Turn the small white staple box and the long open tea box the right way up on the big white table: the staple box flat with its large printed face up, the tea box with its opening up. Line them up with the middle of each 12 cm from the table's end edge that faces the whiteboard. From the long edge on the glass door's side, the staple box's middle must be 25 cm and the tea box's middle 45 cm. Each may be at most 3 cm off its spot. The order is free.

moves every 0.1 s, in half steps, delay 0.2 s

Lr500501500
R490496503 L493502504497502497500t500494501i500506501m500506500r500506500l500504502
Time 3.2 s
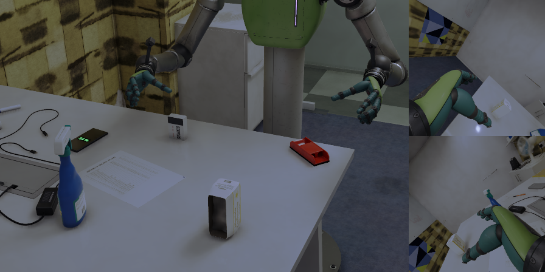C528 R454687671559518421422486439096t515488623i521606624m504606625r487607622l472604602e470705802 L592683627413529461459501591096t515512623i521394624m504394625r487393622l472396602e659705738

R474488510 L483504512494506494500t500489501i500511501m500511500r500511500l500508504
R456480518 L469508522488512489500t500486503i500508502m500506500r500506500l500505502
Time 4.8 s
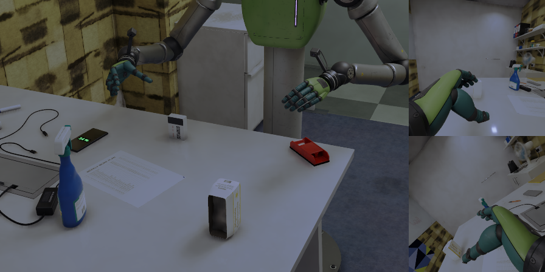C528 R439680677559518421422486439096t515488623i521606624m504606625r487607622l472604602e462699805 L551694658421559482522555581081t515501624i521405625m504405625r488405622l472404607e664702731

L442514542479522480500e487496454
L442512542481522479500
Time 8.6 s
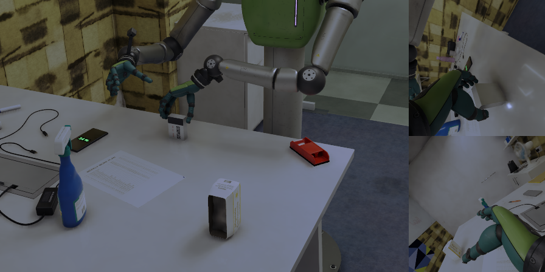C528 R439680677559518421422486439096t515488623i521606624m504606625r487607622l472604602e462699805 L468732715477585452590500455074t515497625i521408626m504408625r488407622l472406608e578690692

Li500501500m500501500
Lt500501500i500499500
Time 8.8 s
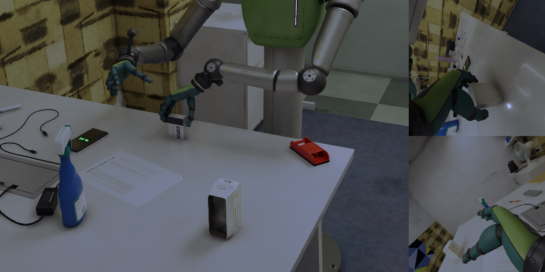C528 R439680677559518421422486439096t515488623i521606624m504606625r487607622l472604602e462699805 L469734715476585452590500455072t515495625i521408626m504408625r488408622l472407608e579691692

Lt500497500i500503500m500505500r500505500l500504501
Li500503500
Lt500496500m500505500r500505500l500504501
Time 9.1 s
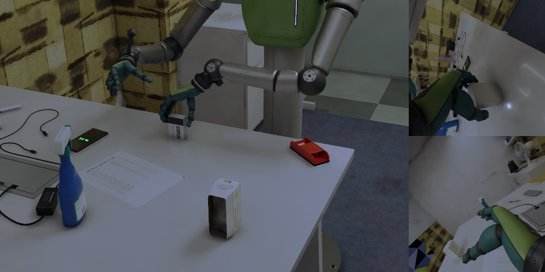C528 R439680677559518421422486439096t515488623i521606624m504606625r487607622l472604602e462699805 L469734715476585452590500455074t515497625i521408626m504408625r488408622l472407608e578691692

Lt500497500i500503500m500505500r500505500l500506500
Lt500497500i500503500m500505500r500505500l500506500
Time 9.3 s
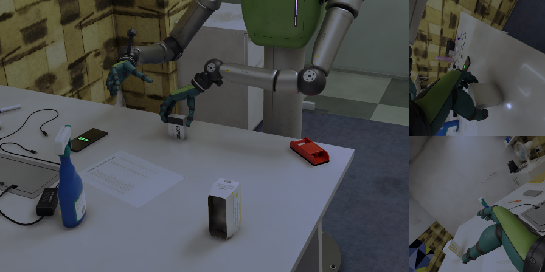C528 R439680677559518421422486439096t515488623i521606624m504606625r487607622l472604602e462699805 L468733715476585452590500455068t515494625i521410626m504412625r488412621l472411609e578691692

Lt500497500i500503500m500505500r500505500l500505500
Lt500497500i500503500m500505500r500505500l500506500
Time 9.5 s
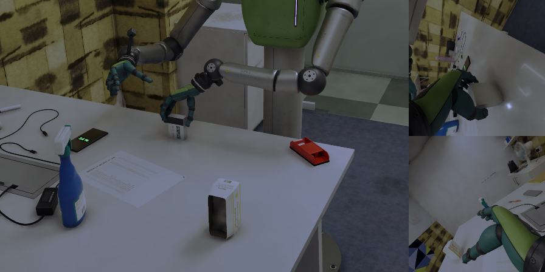C528 R439680677559518421422486439096t515488623i521606624m504606625r487607622l472604602e462699805 L468733715476585452590500455064t515492625i521412626m504415625r488415622l472414609e578691692

Lt500496500i500503500m500505500r500505500l500506500
Lt500501500i500504500m500499500r500505500l500506500
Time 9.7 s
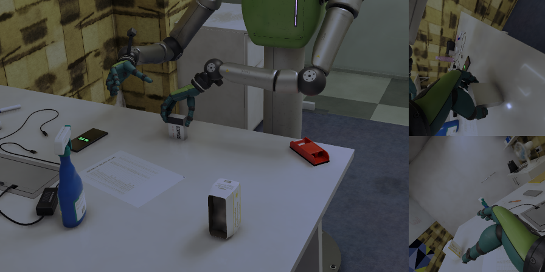C528 R439680677559518421422486439096t515488623i521606624m504606625r487607622l472604602e462699805 L468733715476585452590500455060t515491625i521413626m504417625r488418622l472417609e578691692

Lm500499500r500505500l500506500
Li500504500r500505500l500506500
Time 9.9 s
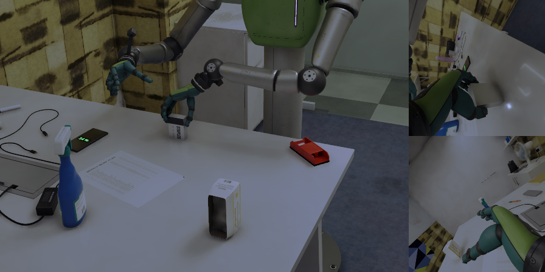C528 R439680677559518421422486439096t515488623i521606624m504606625r487607622l472604602e462699805 L468733715476585452590500455059t515490625i521415626m504418626r488421622l472422609e578691692

Li500504500r500505500l500506500
Li500504500r500505500l500505500
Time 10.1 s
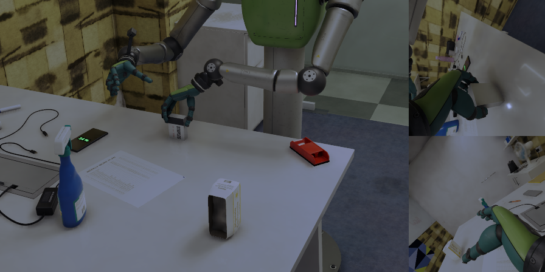C528 R439680677559518421422486439096t515488623i521606624m504606625r487607622l472604602e462699805 L468733715476585452590500455059t515491625i521417626m504417626r488424622l472425609e578691692

Lt500496500i500501500m500501500r500496500l500493500
Lt500493500m500502500
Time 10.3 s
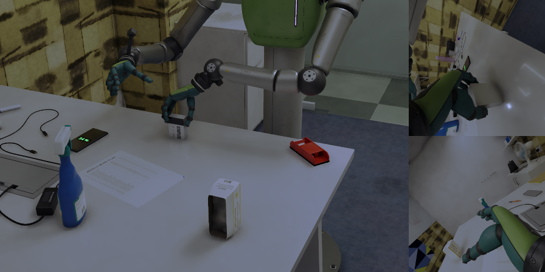C528 R439680677559518421422486439096t515488623i521606624m504606625r487607622l472604602e462699805 L468733715476585452590500455059t515492625i521419626m504417626r488427622l472429609e578691692

hold
Lt500493499i500503499m500503499r500499500l500498500
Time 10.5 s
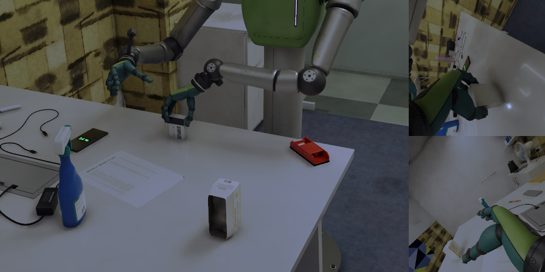C528 R439680677559518421422486439096t515488623i521606624m504606625r487607622l472604602e462699805 L468733715476585452590500455058t515492625i521419626m504417626r488426622l472426609e578691692

Li500505499r500501500
Ll500501500
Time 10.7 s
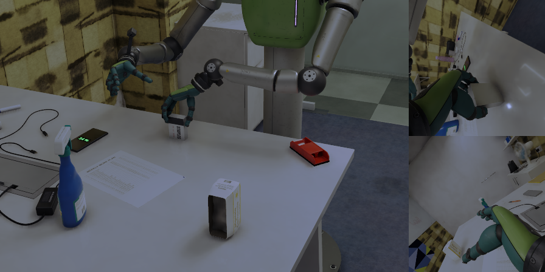C528 R439680677559518421422486439096t515488623i521606624m504606625r487607622l472604602e462699805 L469733715476585452590500455057t515490624i521418625m504418625r488423622l472421609e579691692

Lr500501500
Lt500494500
L500492500
L500480500
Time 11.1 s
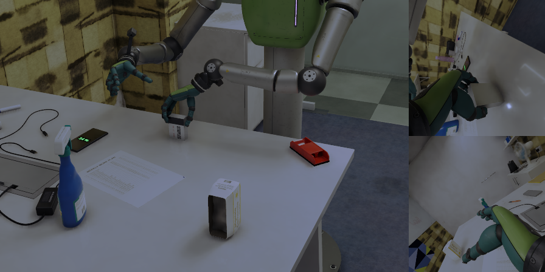C528 R439680677559518421422486439096t515488623i521606624m504606625r487607622l472604602e462699805 L469734715476585452590500455056t515490624i521419625m504419625r488424622l472422609e579691692

L503470497
L508464493
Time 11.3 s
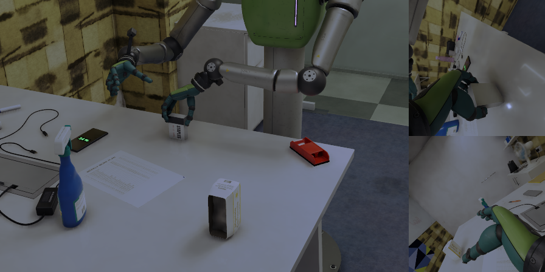C528 R439680677559518421422486439096t515488623i521606624m504606625r487607622l472604602e462699805 L469732715476585452590500455056t515490624i521419625m504419625r488424622l472422609e578690692

L512466490
L512474490
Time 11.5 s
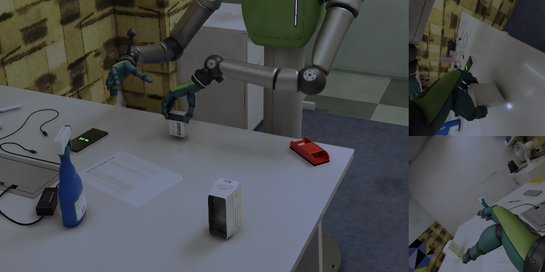C528 R439680677559518421422486439096t515488623i521606624m504606625r487607622l472604602e462699805 L469728714476585452590500455056t515490624i521419625m504419625r488424622l472422609e579689690

L508486493
hold
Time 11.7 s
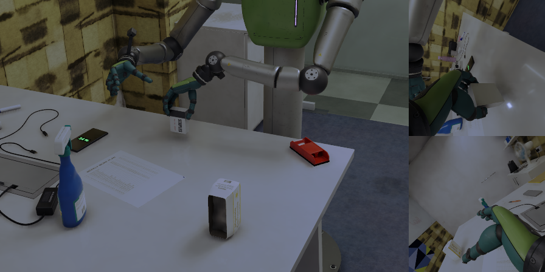C528 R439680677559518421422486439096t515488623i521606624m504606625r487607622l472604602e462699805 L471725713476585452590500455056t515490624i521419625m504419625r488424622l472422609e580688688

L502498499
hold
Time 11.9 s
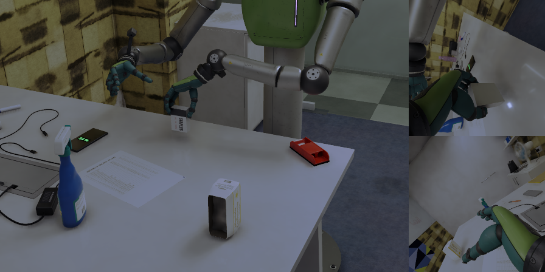C528 R439680677559518421422486439096t515488623i521606624m504606625r487607622l472604602e462699805 L471724713476585452590500455056t515490624i521419625m504419625r488424622l472422609e580688688

L500500500
L508500491
L522496476
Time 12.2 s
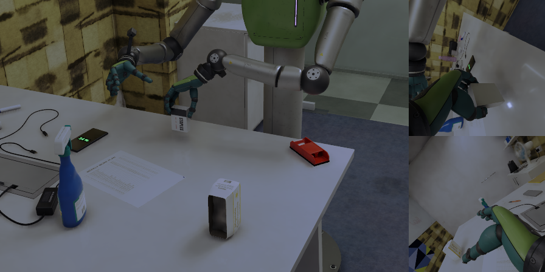C528 R439680677559518421422486439096t515488623i521606624m504606625r487607622l472604602e462699805 L471724713476585452590500456056t515490624i521419625m504419625r488424622l472422609e580688688

L541492457e545490464
L556492440e563486455
